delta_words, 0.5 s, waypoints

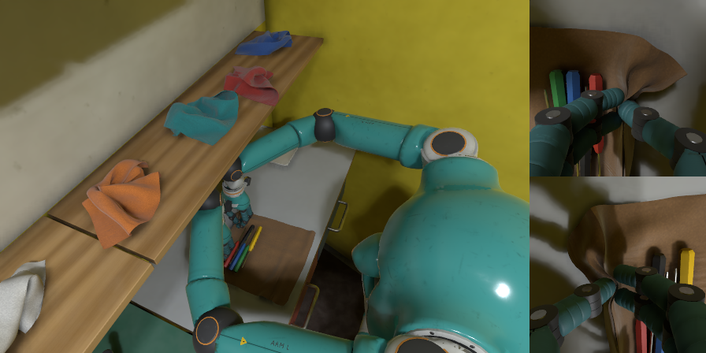R -142 801 597, -4 100 1, 91 4 -42, 0, tips 0 -11 145, 12 5 147, -12 4 147. L -188 800 486, -4 100 1, -91 -4 42, 0, tips 0 9 146, 12 -3 147, -12 -3 147. Base. Camera 1659, -5 71 70, 100 7 0

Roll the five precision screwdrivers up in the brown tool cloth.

R right 16 up 11 near 7 tipaway 2 tipleft 5 open 1t500507497i500495498m500494497 L right 13 up 10 near 6 tipaway 3 tipleft 5 open 1t500492497i500507497m500506497 B500500500
